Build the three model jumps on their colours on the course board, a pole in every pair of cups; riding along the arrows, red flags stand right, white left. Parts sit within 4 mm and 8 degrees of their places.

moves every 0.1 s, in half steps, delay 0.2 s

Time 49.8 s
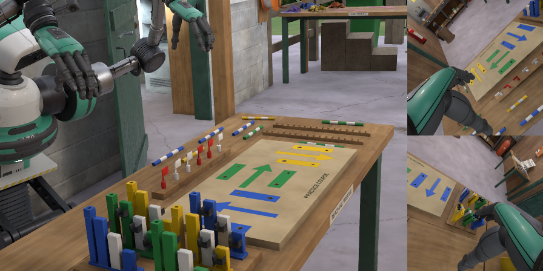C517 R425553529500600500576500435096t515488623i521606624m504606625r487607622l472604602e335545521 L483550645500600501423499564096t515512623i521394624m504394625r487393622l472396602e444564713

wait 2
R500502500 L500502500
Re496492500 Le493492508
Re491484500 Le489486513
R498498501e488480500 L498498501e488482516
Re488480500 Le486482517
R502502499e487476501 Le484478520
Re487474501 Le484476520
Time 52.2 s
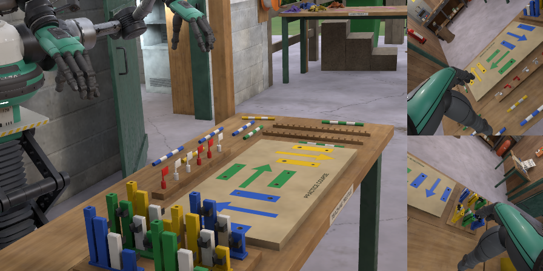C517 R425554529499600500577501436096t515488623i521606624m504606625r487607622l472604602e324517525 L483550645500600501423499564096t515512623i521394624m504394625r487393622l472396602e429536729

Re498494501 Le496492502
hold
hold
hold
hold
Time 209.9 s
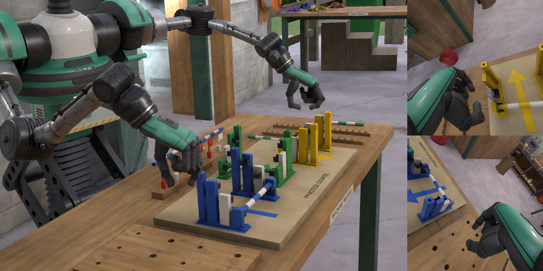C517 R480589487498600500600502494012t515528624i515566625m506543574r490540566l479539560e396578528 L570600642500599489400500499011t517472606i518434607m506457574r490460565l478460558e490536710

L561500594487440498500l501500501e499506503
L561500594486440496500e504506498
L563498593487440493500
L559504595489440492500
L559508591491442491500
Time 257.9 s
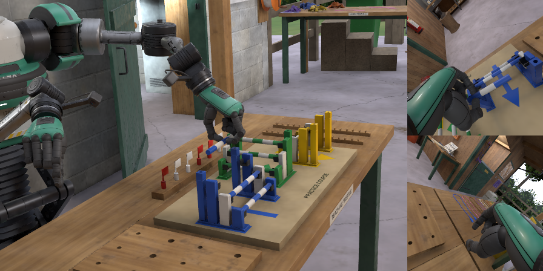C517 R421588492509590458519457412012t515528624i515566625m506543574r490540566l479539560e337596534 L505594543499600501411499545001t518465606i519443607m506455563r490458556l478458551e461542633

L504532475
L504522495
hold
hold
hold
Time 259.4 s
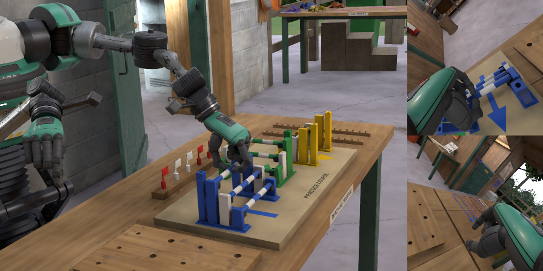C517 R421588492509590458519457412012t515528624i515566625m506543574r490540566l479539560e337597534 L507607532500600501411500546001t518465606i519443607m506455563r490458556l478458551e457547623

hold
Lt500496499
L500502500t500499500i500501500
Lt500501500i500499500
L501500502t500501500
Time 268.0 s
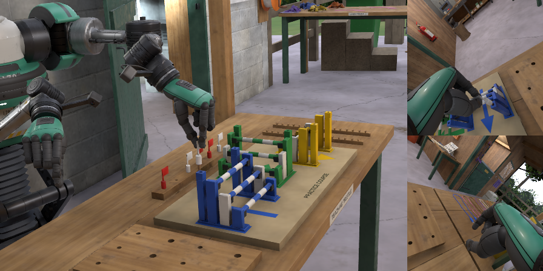C517 R421588492509590458519457412012t515528624i515566625m506543574r490540566l479539560e337596534 L491582519512599496408513538000t515460624i518448626m506455563r490457556l478459551e454538615

L501504502
L501504502
L500506500
L499508498
L499512498
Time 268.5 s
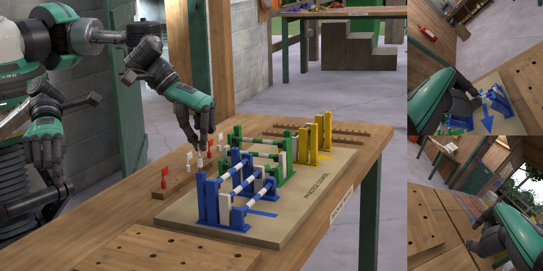C517 R421588492509590458519457412012t515528624i515566625m506543574r490540566l479539560e337596534 L491584519512599496408513538000t515460624i518448626m506455563r490457556l478459551e454538616

L500512500
L500508500t502491497
hold
L498500501
hold
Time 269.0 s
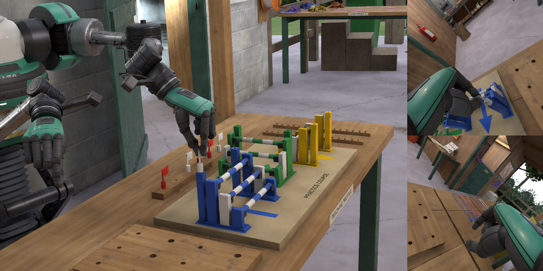C517 R421588492509590458519457412012t515528624i515566625m506543574r490540566l479539560e337596534 L491586518512599496408513538000t516460624i518448626m506455563r490457556l478459551e454539615

Lt501494498i500506498
Lt500498499i500502499
L500502500t500501500i500499500
L500500500t500501500
Lt500502500i500498500
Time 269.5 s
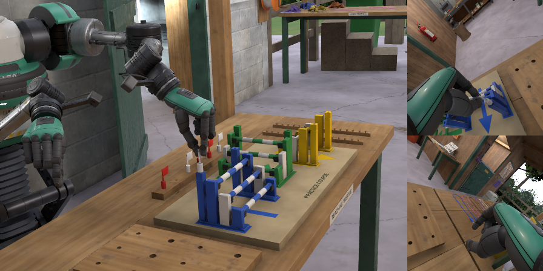C517 R421588492509590458519457412012t515528624i515566625m506543574r490540566l479539560e337596534 L491586519512599496408513538000t515461624i517447626m506455563r490457556l478459551e454540616

L500496500t500502500i500498500
L500492500t500502500i500498500
L500480500t500508500i499491500m500502503r500502504l500500502
L499466503t500507500m500502505l500501503
L493456513t500504500i498493500m500501508r500502507l501502506
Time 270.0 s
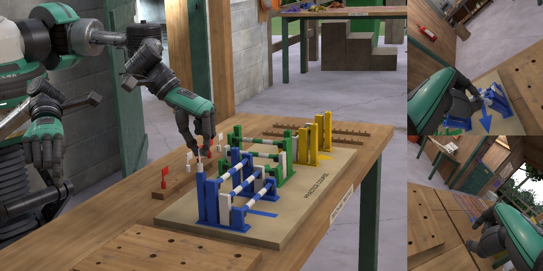C517 R421588492509590458519457412012t515528624i515566625m506543574r490540566l479539560e337596534 L491585519512599496408513538000t515464624i517445626m506455563r490457556l478459551e454539615

L484452529t500501500r500500504e516474533
L470464558501500502500m500500504r500500504l500500503e526478559
L458482582502500504500m500500502l500500502e530490579
L453498597m500500502r500500502e529500589
L449508599500500504500e522504590
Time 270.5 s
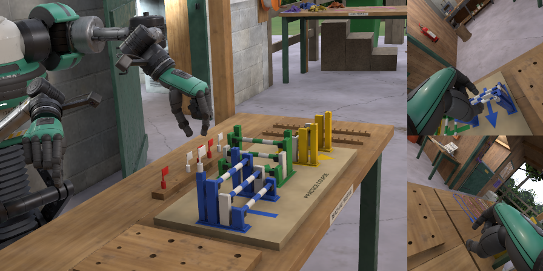C517 R421588492509590458519457412012t515528624i515566625m506543574r490540566l479539560e337596534 L487575527512599496408512538008t515470624i515436626m506457572r490459564l478460557e459534627

L450520596501500506500m500499502r500501501l501500501e516508587
L451528593503500505500r500501501
L453542590503500505500
L457554583503500505500
L463572570
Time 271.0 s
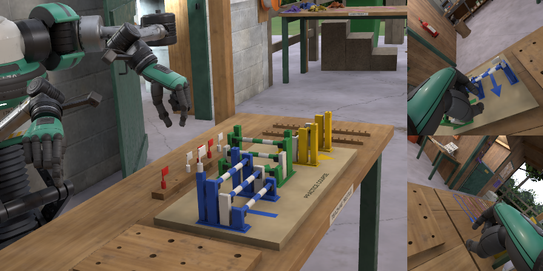C517 R421588492509590458519457412012t515528624i515566625m506543574r490540566l479539560e337597534 L473581554509600496408510538008t515470624i515436626m507456574r490460566l479461559e463537650

L469584556502500504500e495524544
L479586537e495524528
L487580523e496524514
L492564511501500502500
L498544505
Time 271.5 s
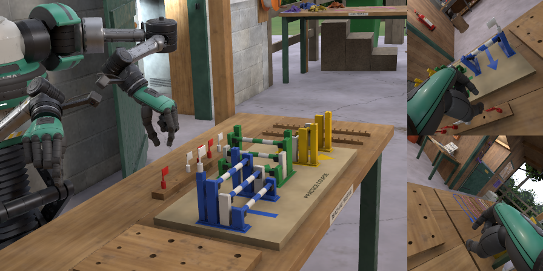C517 R421588492509590458519457412012t515528624i515566625m506543574r490540566l479539560e337596534 L466601567507600497408508538008t515470624i515436626m507456574r490460566l479461559e462544661

L500522500
hold
hold
hold
hold
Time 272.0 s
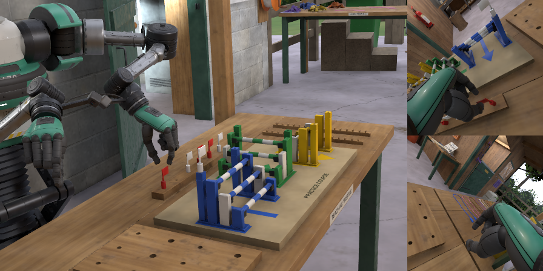C517 R421588492509590458519457412012t515528624i515566625m506543574r490540566l479539560e338597534 L465607568506600497408507538008t515470624i515436626m507456574r490460566l479461559e462546660

hold
L500498500
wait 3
L501510502500496500500
L501520502498492501500
L500526500
L500528500t500498500i500504499
L500524500i501505499m500500499
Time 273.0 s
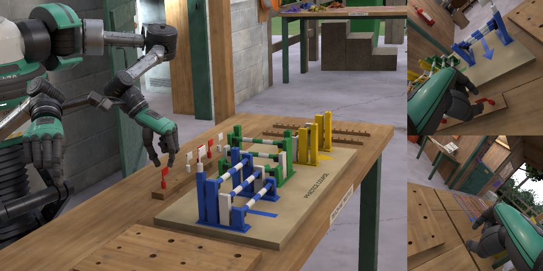C517 R421588492509590458519457412012t515528624i515566625m506543574r490540566l479539560e337597534 L466611568506600496406507535008t515470624i515436626m507456574r490460566l479461559e462548660

L500516500t500494499i501508498m500500497r500500498l500500498
Lt499500500i500499500m499500500r500500501l500500501
Lt500497499i500502499m500501500r500500499l500501500
Lt500501501i500497501m500500502r500500501l500500501
Lt500498500i500501500m501500500
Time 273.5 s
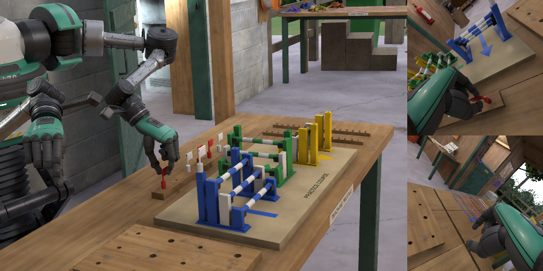C517 R421588492509590458519457412012t515528624i515566625m506543574r490540566l479539560e337597534 L466615568506600496406507535002t515466624i516441625m506456574r490460566l479461559e461549659

Lt500500501i500498501m500500501
Lt500496500i500503500
Lt500496500
Lt500495500i500504500
Lt500496500i500503500
Lt500496500i500504500
Lt500496500i501504500
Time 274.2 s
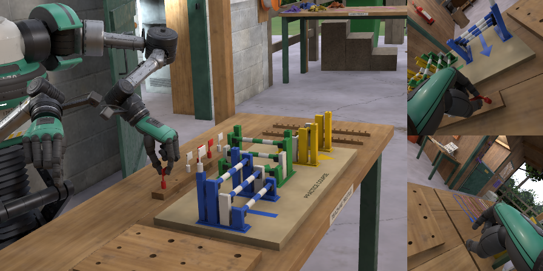C517 R421588492509590458519457412012t515528624i515566625m506543574r490540566l479539560e337597534 L466615568506600496406507535000t515461624i516444625m506457575r490460566l479461559e461549659

Lt500497499i500502499m500500499
Lt501493497i501506497m500500498r500500498l500500499
Lt501491497i501508497m500500497r500500497l501500497
Lt501492497m500500497r500500497
L500490500m500500497r500500497l501499497
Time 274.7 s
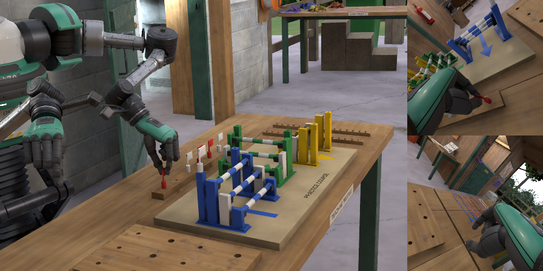C517 R421588492509590458519457412012t515528624i515566625m506543574r490540566l479539560e337597534 L466615568506600496406507535000t515458624i516446625m506456573r490460564l479461558e461549659

L500474500m500500497r500500497
L502448499m500500497r500500497l500500498
L504426500m500500497r500500497l500500498e503468510
L512408498e503458505
L526398493m500500497r500499497l500499498
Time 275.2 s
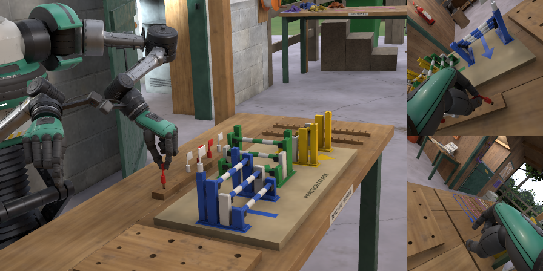C517 R421588492509590458519457412012t515528624i515566625m506543574r490540566l479539560e337597534 L466607568506600496406507535000t515458624i516446625m506456568r490460560l479460555e462545660

L543402488502502499500
L561410482m500500497l500499498
L576426476
L590442473500502500500m500499498r500499499l500499499
L600458470e503484476
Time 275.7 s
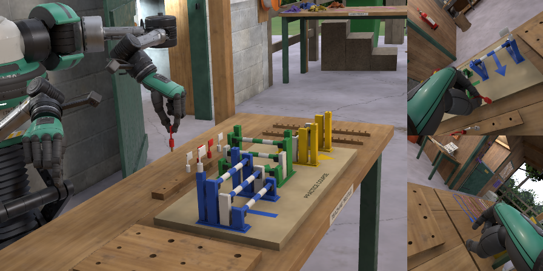C517 R421588492509590458519457412012t515528624i515566625m506543574r490540566l479539560e337596534 L479581564506600497407507535000t515458624i516446625m507456564r490459557l478459551e462537660

L603474468500502500500e503488464
L602490469499502498500r499498499e502494462
L594504471499502498500
L571518479
L538530490
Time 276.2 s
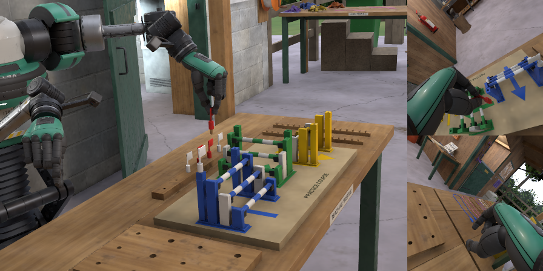C517 R421588492509590458519457412012t515528624i515566625m506543574r490540566l479539560e337596534 L503575557505600497407506537000t515458624i516446625m507455563r490457556l478458551e463535651

L514528497
hold
L500504500
hold
hold
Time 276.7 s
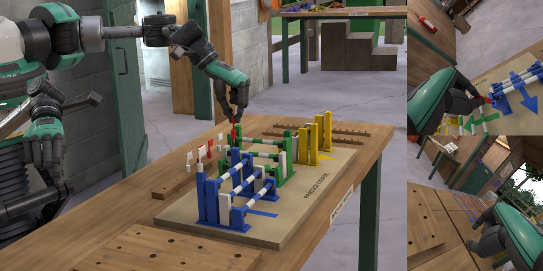C517 R421588492509590458519457412012t515528624i515566625m506543574r490540566l479539560e337596534 L510580555506600497408506538000t515458624i516446625m507455563r490457556l478458551e463537648

hold
L498508501499500498500
L497514499498500496500
L498512501
L500506500
L501506502
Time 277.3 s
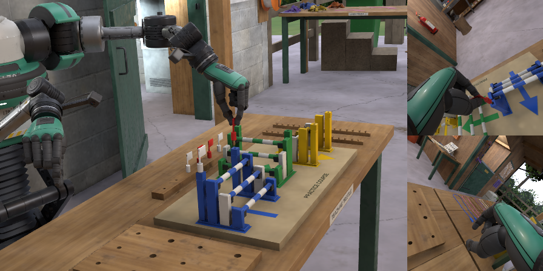C517 R421588492509590458519457412012t515528624i515566625m506543574r490540566l479539560e337596534 L510582555507600496408508537000t515458624i516446625m507455563r490457556l478458551e463538649

L503506501
L503506501
L500504500
L498506501
L498508501
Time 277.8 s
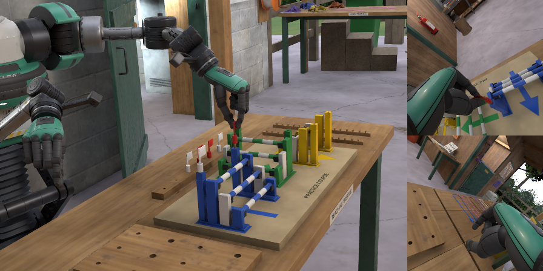C517 R421588492509590458519457412012t515528624i515566625m506543574r490540566l479539560e337596534 L511583555507600496408508538000t515458624i516446625m507455563r490457556l478458551e463538649

L500512500
L500512500
hold
hold
hold
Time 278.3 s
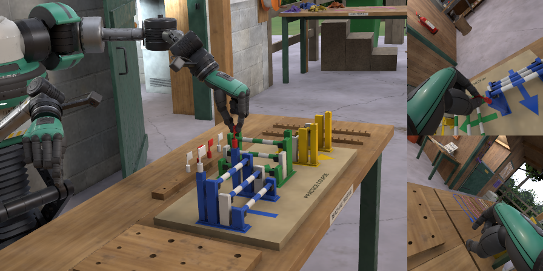C517 R421588492509590458519457412012t515528624i515566625m506543574r490540566l479539560e337596534 L511586555507600496408508537000t515458624i516446625m507455563r490457556l478458551e463539649

L500502500t501496499i501504499
Lt500499500i500501500
Lt500501500i500499500
L498500501t500502500i500498500
L500498500t500502500i500498500
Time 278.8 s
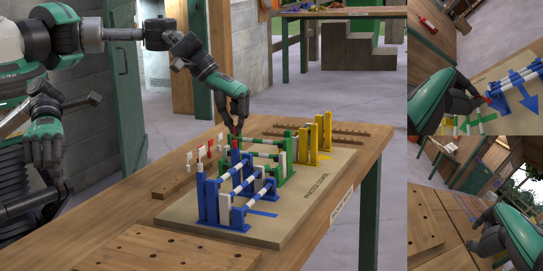C517 R421588492509590458519457412012t515528624i515566625m506543574r490540566l479539560e337596534 L511586555508600496408508537000t515459624i516445626m507455563r490457556l478458551e463539649

L500494500t500499500i500501500
L499478498t500505500i499496500m500500502r500501502l500501501
L496464502t500509500i499493500m500501505r500502504l500502503
L486452517m500501504r501503505l501502506
L474452535m500501506r500501506l500501504e500478537
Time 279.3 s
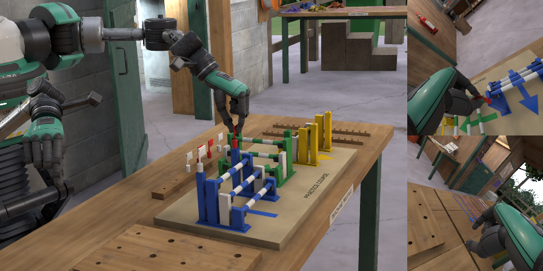C517 R421588492509590458519457412012t515528624i515566625m506543574r490540566l479539560e337596534 L510582555507600496408508538001t515465624i516441625m507456565r490458558l478459552e463538649

L456470561m500499504l500500502e496482564
L440490581501500502500m500499504r500500504l500500502
L429508591m500500502r500500502
L429518591m499500502r500500502
L434534587l501500501
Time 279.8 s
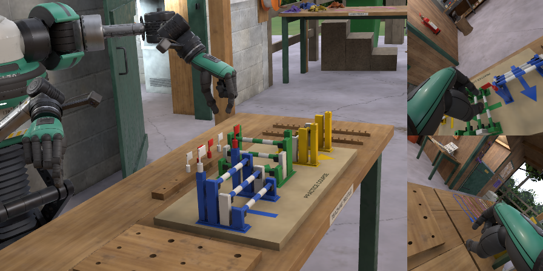C517 R421588492509590458519457412012t515528624i515566625m506543574r490540566l479539560e337596534 L500576569507600496408508537008t515469624i515437626m507456572r490460564l478460557e461536667

L437550580502500504500m500500502
L445568569l501500501
L454584557l500501501
L468592538
L481588524
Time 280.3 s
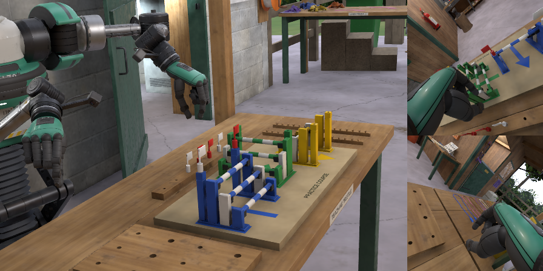C517 R421588492509590458519457412012t515528624i515566625m506543574r490540566l479539560e337596534 L484589590507600496408508537008t515470624i515437626m506456574r490460566l479460559e453539688

L491570512
L496548505501500502500
L498524501
hold
hold
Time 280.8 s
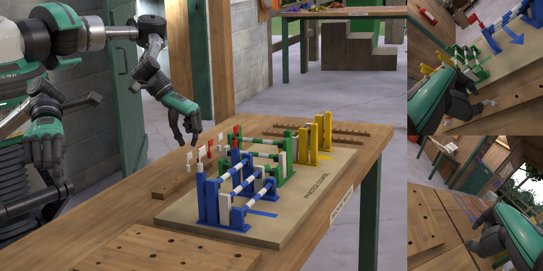C517 R421588492509590458519457412012t515528624i515566625m506543574r490540566l479539560e337596534 L480607594506600497408506538008t515470624i515437626m506456574r490460566l478461559e452542689

hold
L501510497
L501522497500498500500
L502528499
L500528500t500497500i500503500
L500522500t500496499i500505499m500500499e505498493
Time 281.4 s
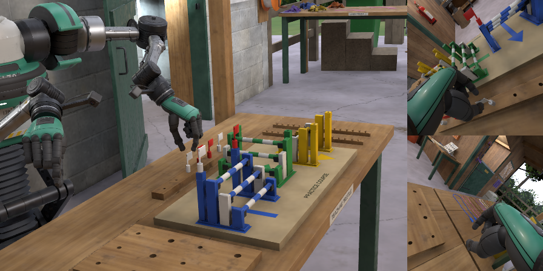C517 R421588492509590458519457412012t515528624i515566625m506543574r490540566l479539560e337596534 L480610594506600497407506537008t515470624i515437626m506456574r490460566l478461559e452543688

L500516500t500498500i500502500m500501500
hold
hold
hold
Lt500495500i501506500
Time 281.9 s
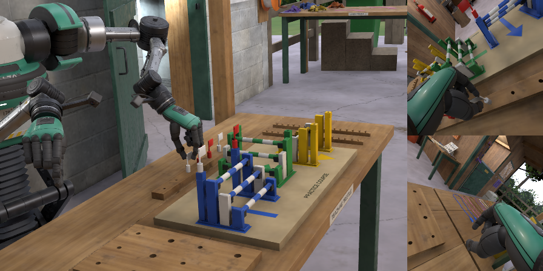C517 R421588492509590458519457412012t515528624i515566625m506543574r490540566l479539560e337596534 L480615594506600497407506537004t515467624i516440626m507457574r490460566l478461559e453543687

hold
Lt500495500i501507500
Lt500495500i501506499
L498490501t500496500
L498472501t500499499i500503499
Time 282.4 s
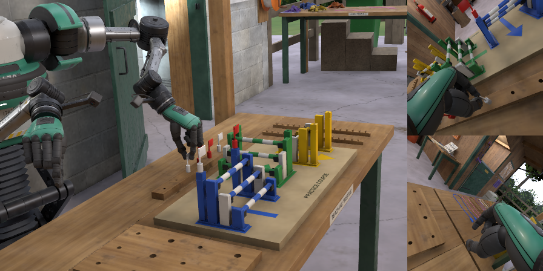C517 R421588492509590458519457412012t515528624i515566625m506543574r490540566l479539560e337596534 L480615594506600497407506537000t515461625i517447626m506457574r490460566l478461559e453543687

L502448499t501495498i501507498m500500499r500500499l501500499
L504426500t501491497i502510497m500500497r500500497l501500497
L511408503t501491497
L522396506t501490497i501509497m500500497r500500497l501500497
L539398508m500500497r500500497
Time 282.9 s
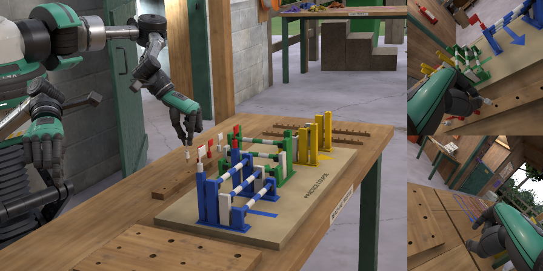C517 R421588492509590458519457412012t515528624i515566625m506543574r490540566l479539560e337596534 L482597594506600497407507537000t515461624i518449626m506457571r490460563l479461557e451540690

L559406511t501491497m500500497l501499498
L578424517m500500497r500500497l500500498
L593446520500502500500
L599468518m500500497r500499497l500500498
L595488519
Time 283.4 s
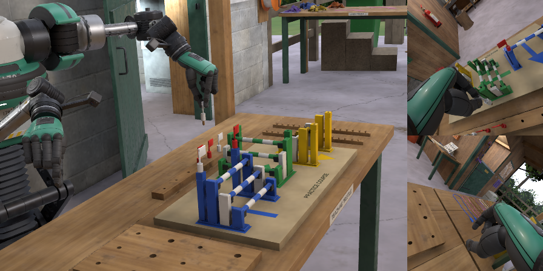C517 R421588492509590458519457412012t515528624i515566625m506543574r490540566l479539560e337596534 L501577598505600497407506537000t515461624i517449625m507457567r490460559l479461554e451536691

L574506514m500500497r500499498l500499499
L542522509
L516524505
L504514503i501508497m500499499r499499499l500499499
L500504500
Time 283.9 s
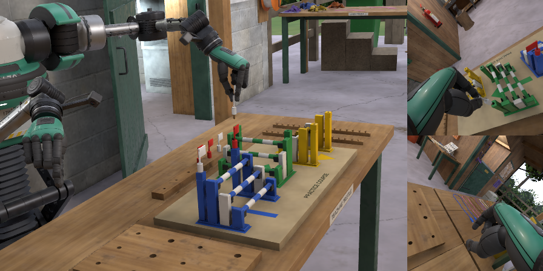C517 R421588492509590458519457412012t515528624i515566625m506543574r490540566l479539560e337596534 L514579601505600497408505538000t515461624i517449625m507457564r490459557l479460552e452537689

hold
hold
L502506499498500501500
L504512498496500502500i501506498m500499500r500499499l500499500
L504512498
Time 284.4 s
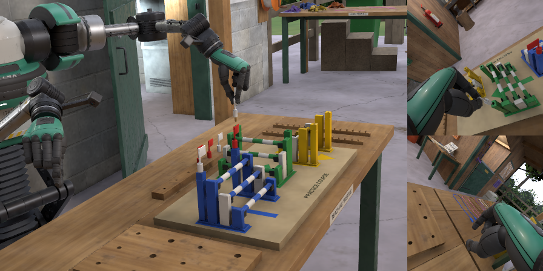C517 R421588492509590458519457412012t515528624i515566625m506543574r490540566l479539560e337596534 L514581601505600497407506537000t515462625i517451625m507456563r490458556l478459551e452537689

L502508499
L503504501
L503504501
L502504499
L500506500
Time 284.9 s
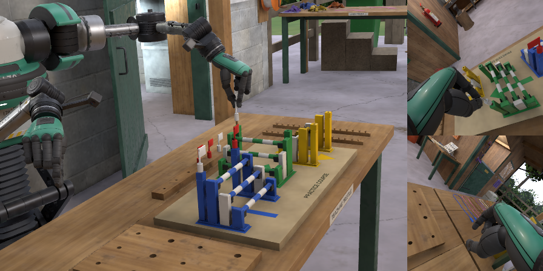C517 R421588492509590458519457412012t515528624i515566625m506543574r490540566l479539560e337596534 L515583601504600496407506537000t515462625i517450625m507455563r490457556l478458551e452538689

L498506501
L498508501
L500512500
L500512500t502489496i501505498
L500508500
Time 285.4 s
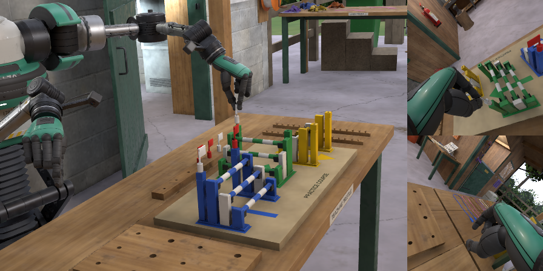C517 R421588492509590458519457412012t515528624i515566625m506543574r490540566l479539560e337596534 L515585601504600496407506537000t515462625i517450625m507455563r490457556l478458551e452538689

hold
hold
Lt502492498i501504499
L500500500t500497500i500501500
Lt500501500i500499500
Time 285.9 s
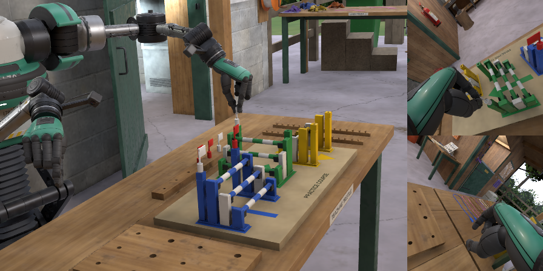C517 R421588492509590458519457412012t515528624i515566625m506543574r490540566l479539560e337596534 L515586601504600496407506537000t515462624i517450625m507455563r490457556l478458551e452538689

Li500499500
L498498501t500502499i500498500
L500494500t500499499i499499500
L500482500t500501499i499496501
L498468501t501507500i498485502m500501504r500501502l500501501
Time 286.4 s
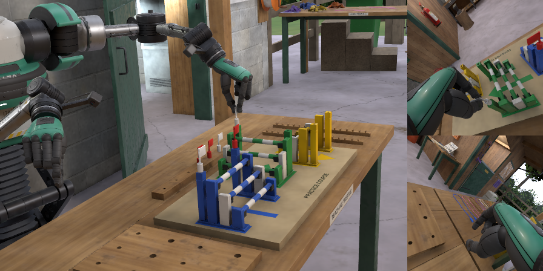C517 R421588492509590458519457412012t515528624i515566625m506543574r490540566l479539560e337596534 L515586601504600496407506537000t515465624i517451625m507455563r490457556l478458551e452538689

L488460511t500512500i497479500m500502507r500502506l501502505
L476462522t500508500i498485500m500502507r500500505l500501503
L455480543502500499500t500501500i500495498m500500506r500501503l501501505
L437504560t500496500i500502499r500500502l501501504
L434532566t500496500r500500502
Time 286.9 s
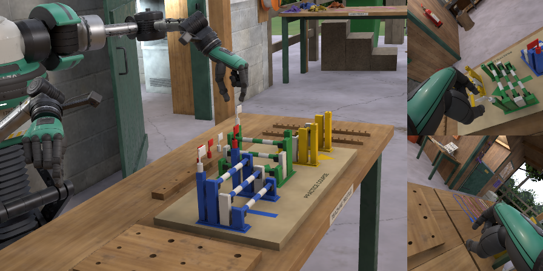C517 R421588492509590458519457412012t515528624i515566625m506543574r490540566l479539560e337596534 L510578605505600496407506537014t515474624i515434626m507457571r490459561l478460555e449537694

L440554561502500499500t500497500i500502500m500500502r500500502
L452574545r500500502l500500501e455502543
L465588531r500500502l500500501e470504528
L478588519r500500502e488506511
L488578511
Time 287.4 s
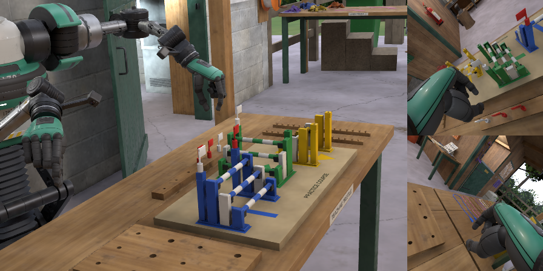C517 R421588492509590458519457412012t515528624i515566625m506543574r490540566l479539560e338597534 L496595620506600497408507538008t515470624i515436626m507457574r490459565l478461559e436536707

L494562506r500501501
L496542502
L497520499
hold
L500498500
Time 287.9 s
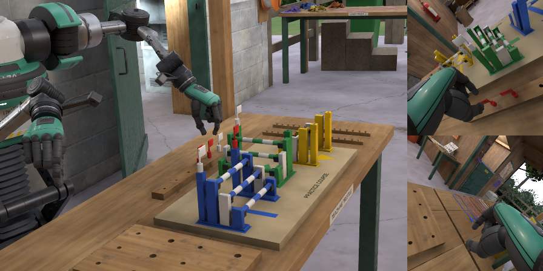C517 R421588492509590458519457412012t515528624i515566625m506543574r490540566l479539560e337596534 L494608621506600497408507538008t515470624i515436626m507457574r490460566l478461559e436537707

hold
L500500500
L500510500500496500500
L500520500499494498500
L500526500
L501526502500498500500t500498500i500503500
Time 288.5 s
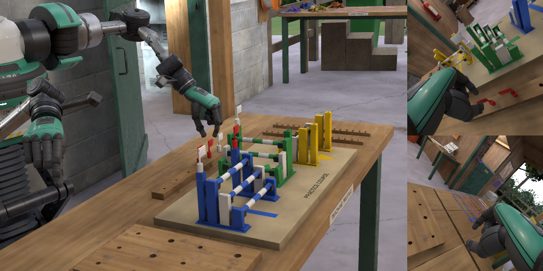C517 R421588492509590458519457412012t515528624i515566625m506543574r490540566l479539560e337596534 L494610621507600497407508535008t515470624i515436626m507457574r490460566l478461559e437537706

L500522500i500504499
L500516500t500493498i501508498m500500497r500500498l501500498
Lt499500500i500501500m499500500r500499500l501500500
L500502500t500497499i500503499m499500500r500500499
Lt501495499i501505499m500500497r500500497l500500498
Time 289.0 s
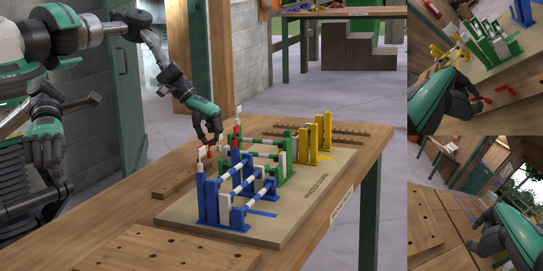C517 R421588492509590458519457412012t515528624i515566625m506543574r490540566l479539560e337596534 L495615621507600497407507535001t515465623i516442624m506457573r490460565l479461558e438538705

Lt500498501i500502501m500500501r500500501l500500501
Ll500500501
Lt500499501i500501501r500500502
Lt500496500i501505500
Lt500495500
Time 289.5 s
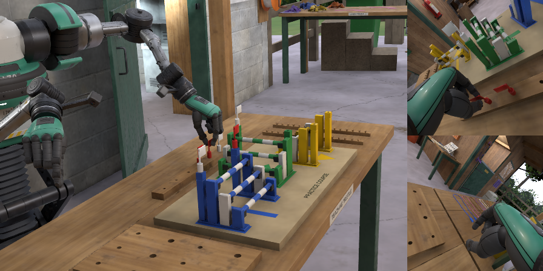C517 R421588492509590458519457412012t515528624i515566625m506543574r490540566l479539560e337596534 L495615621507600497407507535000t515463624i516445626m506457574r490460566l479461559e439538705

Lt500496500
L500490500t500498499i500503499
L500474500t501494497i501508497m500500498r500500498l500500499
L500452500t501492497i502510496m500500497r500500497l501500497
L501430497m500500497r500500497
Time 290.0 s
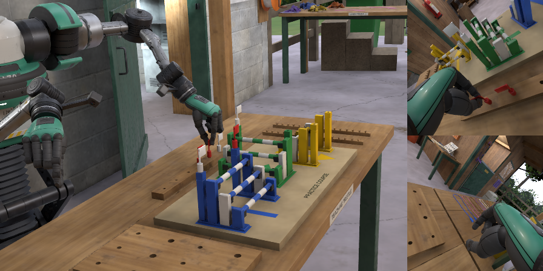C517 R421588492509590458519457412012t515528624i515566625m506543574r490540566l479539560e337596534 L495612621507600497406507535000t515461624i517448626m506457574r490460565l479461559e438537706

L507412496i501508497m500500497r500500497l501500497
L511402492m500500497r500500497
L521398484m500500497r500500497l500500498
L531398478
L543406470500502500500m500500497r500499497l500499498
